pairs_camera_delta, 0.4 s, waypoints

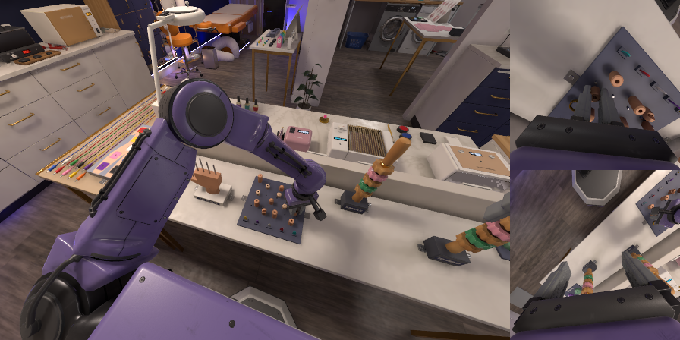R 373 88 220, 0 64 76, -65 -58 49, 94. L 148 149 644, 0 64 77, -98 17 -14, 18. Base. Camera 620, 0 -65 -76

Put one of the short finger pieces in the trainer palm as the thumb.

R: position x=+0 y=+0 z=+0 | L: position x=-8 y=-15 z=-19 rotation rx=-0.1 ry=-0.3 rz=-0.4 grip=-7 | base forward=+0 left=+0 turn_left=+0.0
